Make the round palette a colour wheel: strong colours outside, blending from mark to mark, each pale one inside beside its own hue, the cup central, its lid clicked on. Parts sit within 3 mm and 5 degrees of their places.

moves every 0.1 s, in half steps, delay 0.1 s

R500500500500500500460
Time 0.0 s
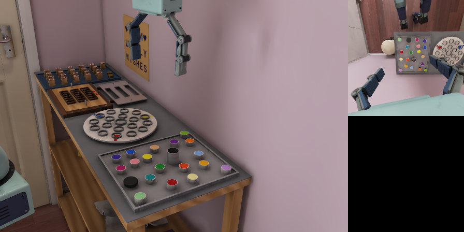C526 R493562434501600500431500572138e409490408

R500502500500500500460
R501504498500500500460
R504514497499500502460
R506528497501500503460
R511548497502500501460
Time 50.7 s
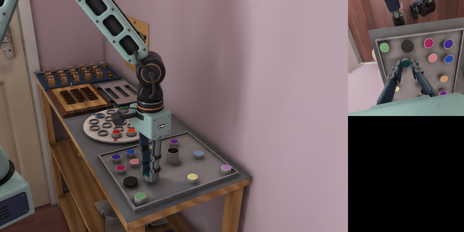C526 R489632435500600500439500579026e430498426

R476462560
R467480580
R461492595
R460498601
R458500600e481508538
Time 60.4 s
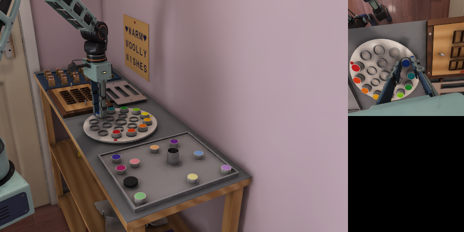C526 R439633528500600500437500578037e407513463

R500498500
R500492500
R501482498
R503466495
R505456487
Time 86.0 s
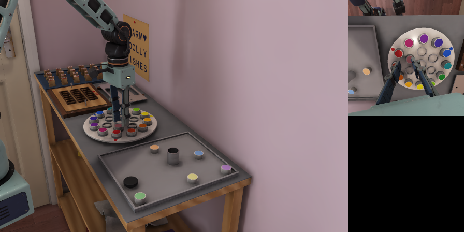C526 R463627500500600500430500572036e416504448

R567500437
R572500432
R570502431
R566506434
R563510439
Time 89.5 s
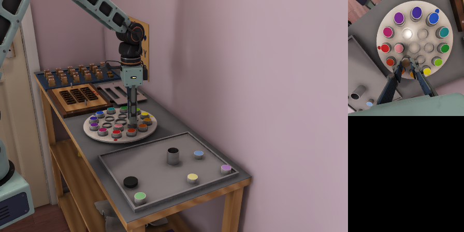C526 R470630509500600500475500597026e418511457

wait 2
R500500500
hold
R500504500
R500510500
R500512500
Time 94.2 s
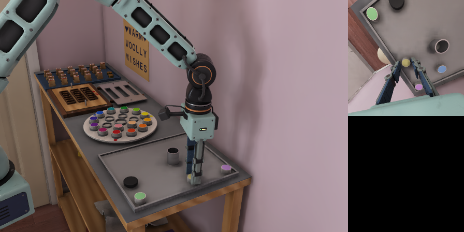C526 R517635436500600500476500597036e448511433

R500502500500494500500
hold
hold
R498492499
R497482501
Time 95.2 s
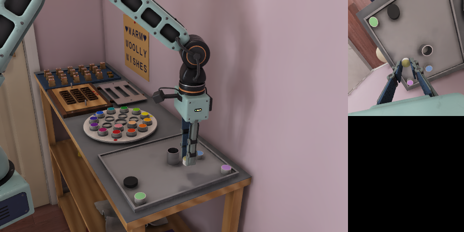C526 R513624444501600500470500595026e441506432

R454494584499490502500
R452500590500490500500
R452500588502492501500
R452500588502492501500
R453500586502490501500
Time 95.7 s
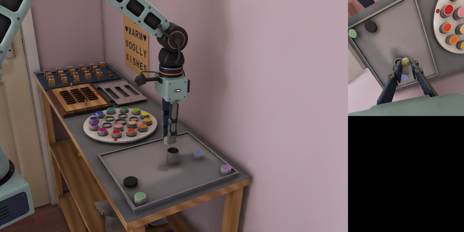C526 R500622467500600500463500593026e432504438

R452500588500490500500e474508534
R453500586500490500500
R452500588502490501500
R454500587502490501500
R454502587500492500500
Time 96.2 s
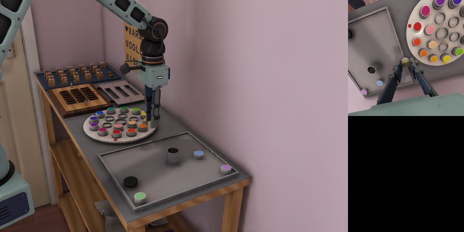C526 R487622491500600500454500589026e426506447

R452504588500492500500
R453512586502490501500
R454522584502490501500
R459532574500492500500
R467532560501494498500
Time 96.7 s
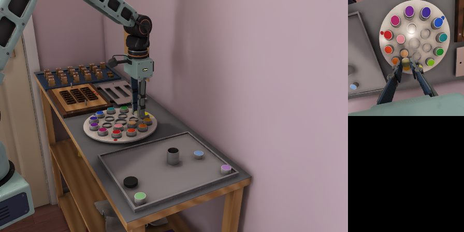C526 R474626515500600500446500584026e422512457

R480524537503496499500
R490512518
R497504505
hold
hold
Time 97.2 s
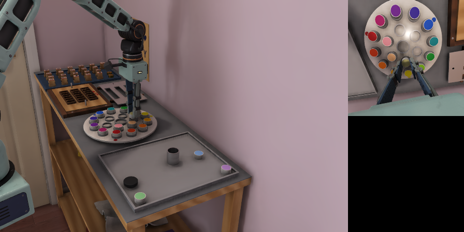C526 R470630522500600500444500583026e421517463

hold
R503506499
R502510501
R502512501
R502510501
R500508500
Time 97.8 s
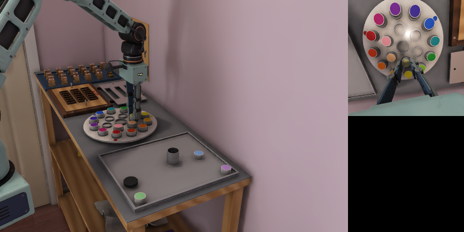C526 R470632522500600500444500583026e422518463

R500506500500500500510
hold
hold
hold
hold
R500492500
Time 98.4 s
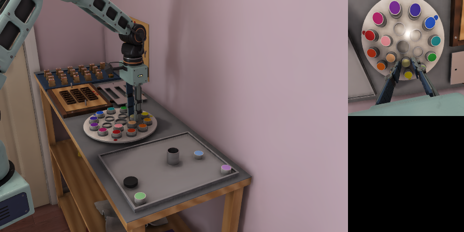C526 R470633522500600500444500583036e422518464

R500482500
R501466494
R502456485
R505466462
R509484439
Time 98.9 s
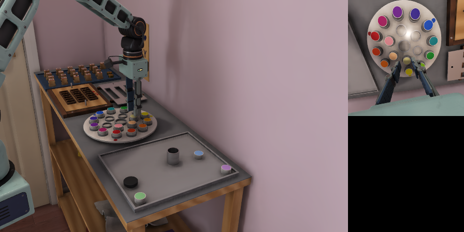C526 R470626521500600500444500583036e421515461

R511494415
R511498401
R513500393
R513500393
R514500391
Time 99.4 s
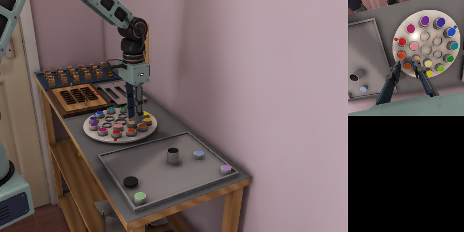C526 R473624498500600501444499583036e420505447

R513500393
R513500393
R513500393e494480458
R514500391
R515500394
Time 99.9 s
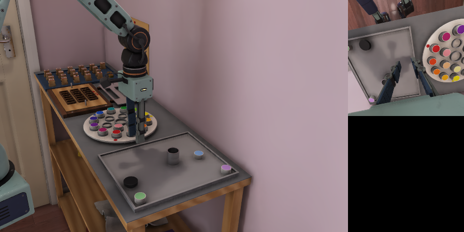C526 R477624468500600501444499583036e420497433

R514500391
R513500393
R515500394
R514502396
R512510399
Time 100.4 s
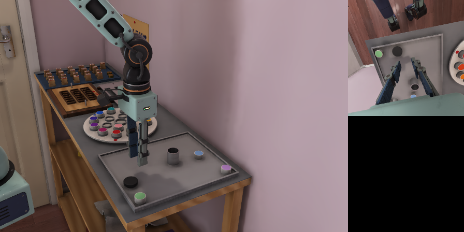C526 R481624438500600501444499583036e419494421

R512518408
R510526428
R506528456
R503520479
R499512493
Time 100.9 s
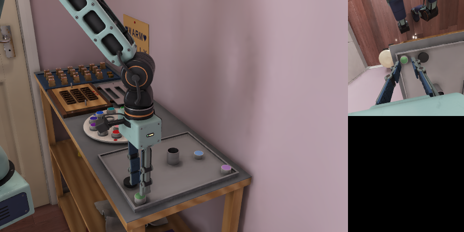C526 R484630416500600500444500583036e425494417

hold
hold
hold
R502510501
R502522501
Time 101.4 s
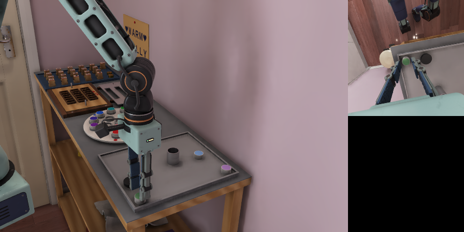C526 R484631415500600500444500583036e426495417

R500522500
R500512500500500500480
R500506500500496500500
R500502500500494500500
hold
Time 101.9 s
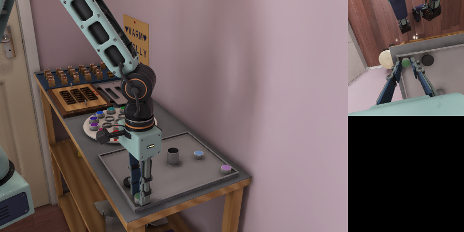C526 R484635415500600500443500582027e429496419

R500498500
R499492502
R500482504
R498464517500498500500
R494452536
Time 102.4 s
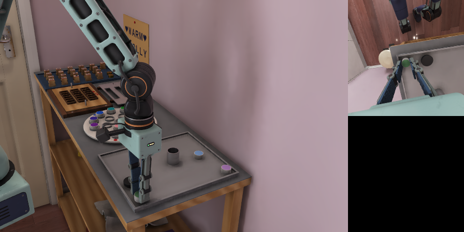C526 R484633416500600500442500581026e428496418

R485464560500496500500
R480480585500494500500
R477492599500494500500
R476498606502494501500
R477500608502492501500
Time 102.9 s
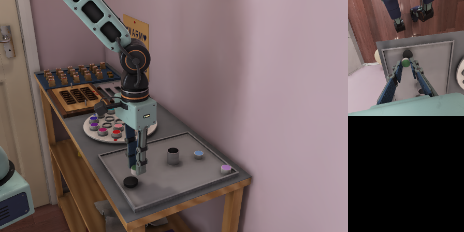C526 R480625434500600499439501579026e419493419

R477500608502492501500
R477500608502494501500
R476502606502494501500
R478500607501492498500e494514549
R478500607501492498500
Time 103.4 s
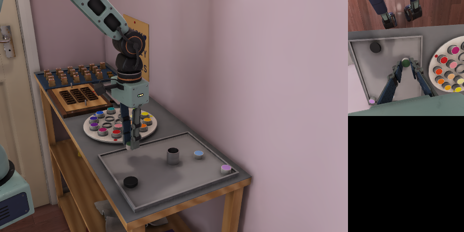C526 R473625464500600499434500575026e419496430

R476500610502494501500
R477500608502494501500
R476500606502492501500
R476500606502492501500
R477500608503492499500
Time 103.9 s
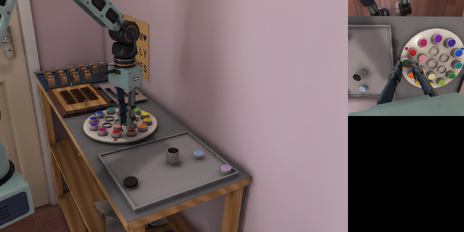C526 R467625494500600499429500570026e418502444

R478502607501494498500
R479508600501494498500
R481514592502494501500
R485518569502496501500
R491520545503496499500
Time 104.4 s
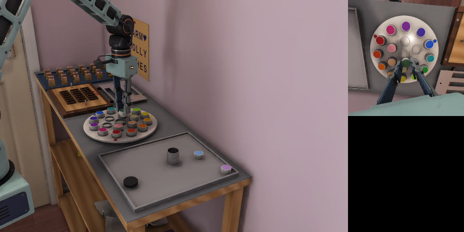C526 R461627522500600499424501565026e418513460

R495516522
R499508506
R500504500
hold
hold
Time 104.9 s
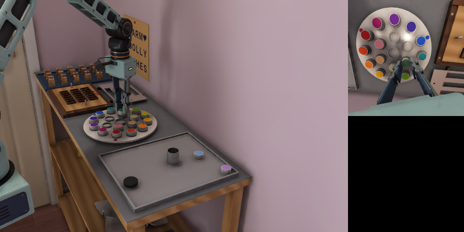C526 R459630529500600500423500564026e418517464

hold
R500504500
R500508500
R500510500
R500510500
R500508500
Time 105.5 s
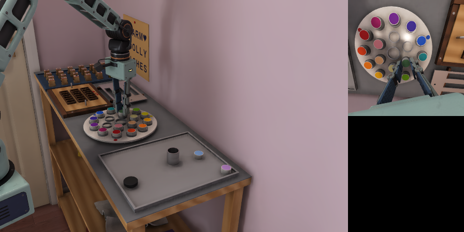C526 R459632529500600500423500564026e418517464

R500506500500500500510
hold
hold
hold
hold
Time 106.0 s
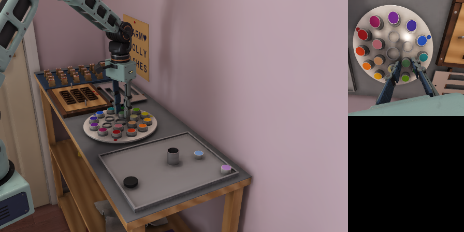C526 R459633529500600500423500564036e419518465

R500494500
R500486500
R504476497
R510470490
R527478476
R544492458
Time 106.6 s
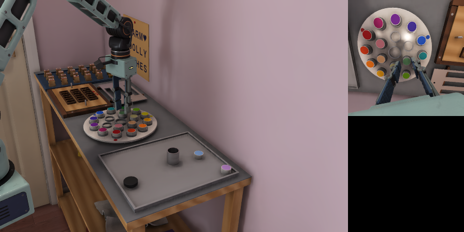C526 R460628528500600500423500564036e418515463

R559500443
R566500434
R572500428
R574500429e529494477
R574500429e528498479
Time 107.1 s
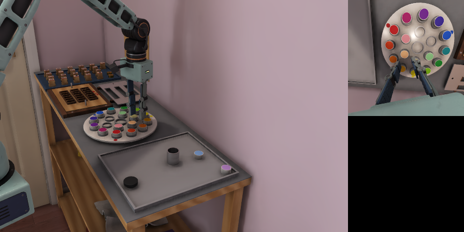C526 R476627512500600500423500564036e426512456

R573500430
R574500429
R571500430
R571500430
R574500429
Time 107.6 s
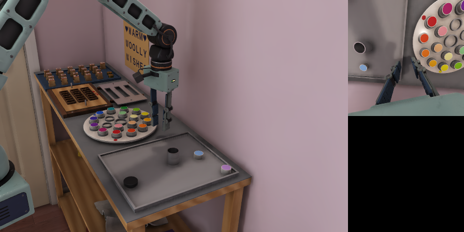C526 R496627492500600500423500564036e435512449

R574500429
R574502429
R569506433
R561510440
R548512454
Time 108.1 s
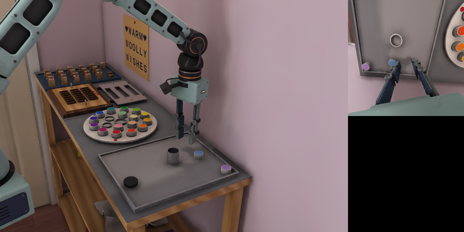C526 R516628473500600500423500564036e446515442

R531514469
R514512487
R505506496
hold
hold
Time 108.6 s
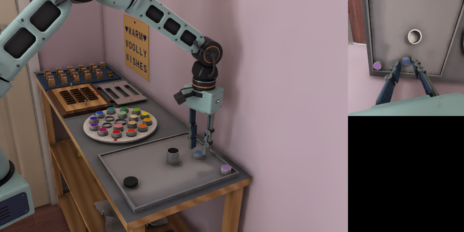C526 R524631465500600500423500564036e451518440

hold
R501512503
R501522503
R502522501
R500514500500500500480
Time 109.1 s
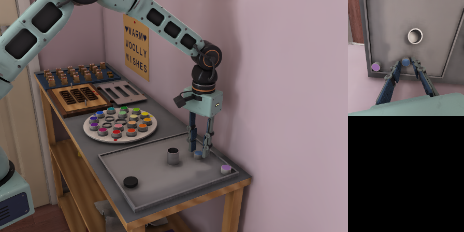C526 R524634466500600500423500564036e452519440

R500506500500504500500
R500502500500506500500
hold
R498498499
R497490501
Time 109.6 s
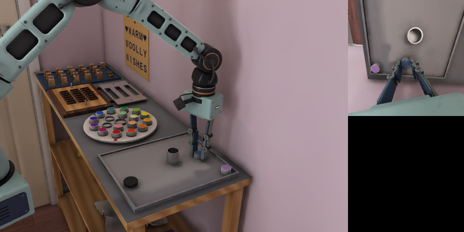C526 R524635465500600500425500566026e453520441

R496480503
R491464509500502500500
R476454519500506500500
R454462534500512500500
R434478548499516502500
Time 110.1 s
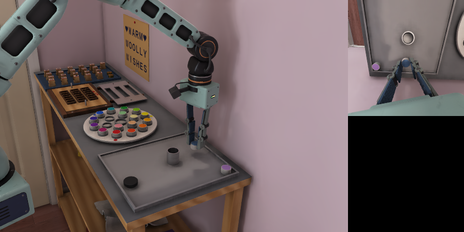C526 R520627468501600500427500569026e449516440

R421492559499518502500
R417498564500518500500e446482527
R413500566500518500500e445484529
R413500566499520502500
R414502564499520502500
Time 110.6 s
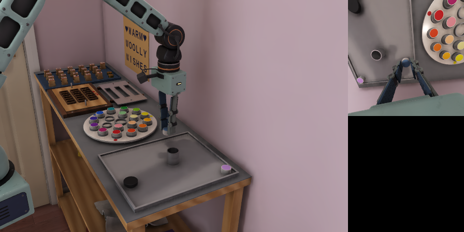C526 R498625485501600500440501580026e434510446

R414500564502520501500
R411498565502520501500
R414500564500520500500
R414502564499520502500
R414502564499518502500
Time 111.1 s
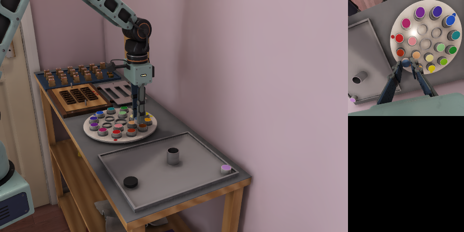C526 R474625503501600500457500590026e421508452

R415506563500518500500
R417514564502520501500
R429518554502518501500
R445520542502512501500
R465516526500508500500
